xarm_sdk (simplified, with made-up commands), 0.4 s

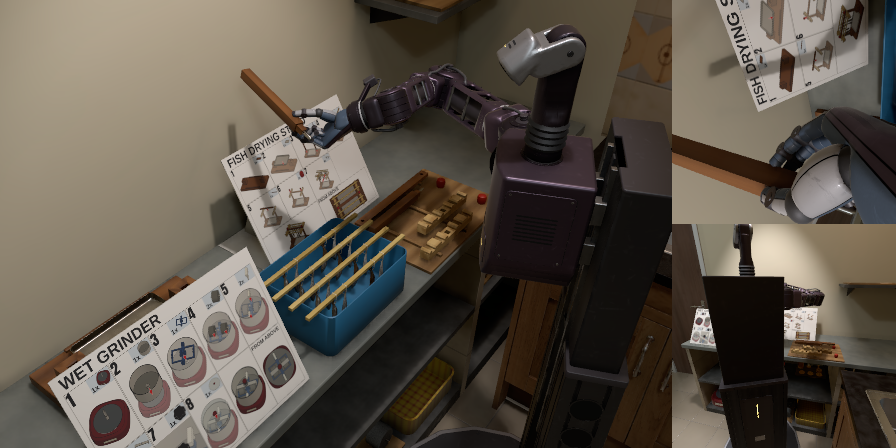R 523 -158 404, 95 21 23, 26 -11 -96, 15, tips 13 25 104, 19 53 105, 5 53 105, -8 36 47, -18 35 43. Base. Camera 151 1041 1079, 19 -78 -60, -97 -24 1
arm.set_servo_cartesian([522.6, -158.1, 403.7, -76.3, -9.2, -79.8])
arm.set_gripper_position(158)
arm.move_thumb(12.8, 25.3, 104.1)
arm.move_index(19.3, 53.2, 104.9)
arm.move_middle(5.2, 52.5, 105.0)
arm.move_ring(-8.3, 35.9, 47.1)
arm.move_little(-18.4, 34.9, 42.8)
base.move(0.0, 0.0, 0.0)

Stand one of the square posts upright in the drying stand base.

arm.set_servo_cartesian([557.3, -129.2, 412.5, -71.7, 5.2, -90.5])
arm.set_gripper_position(3)
arm.move_thumb(13.8, 43.1, 98.1)
arm.move_index(19.1, 45.3, 103.0)
arm.move_middle(5.1, 43.7, 102.0)
arm.move_ring(-8.3, 36.0, 46.9)
arm.move_little(-17.9, 34.0, 43.4)
